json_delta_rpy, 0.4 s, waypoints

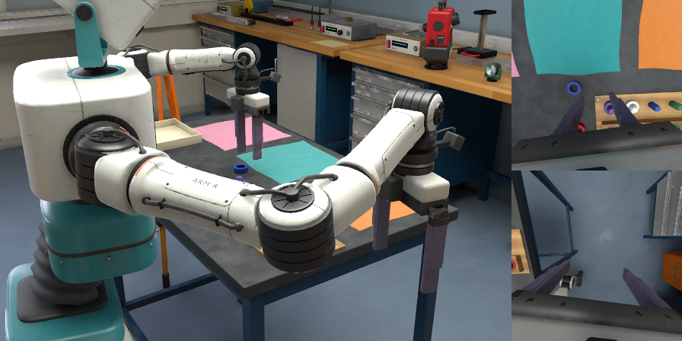R 485 -355 115, 0 0 -100, 0 -100 0, 128. L 479 361 59, 0 0 -100, 29 -96 0, 60. Base. Camera -26 -1048 628, 32 86 -39, 93 -35 -2

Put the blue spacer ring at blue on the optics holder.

{"right": {"position": {"x": 0.2, "y": 0.1, "z": -0.1}}, "left": {"position": {"x": -0.5, "y": 61.6, "z": -7.7}, "rotation": {"roll": 0.1, "pitch": -0.1, "yaw": -0.2}}, "base": {"forward": -0.1, "left": 0.0, "turn_left": 0.0}}
